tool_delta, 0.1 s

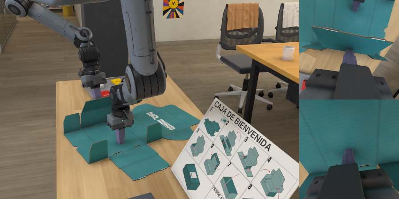R -107 691 1111, -4 100 6, 83 0 56, 0. L -211 595 1262, 19 94 -29, -82 0 -57, 0. Base. Camera 706, 1 42 91, 100 -2 0

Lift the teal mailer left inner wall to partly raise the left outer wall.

R501500510500502500501 L493500497500499500505 B500500500
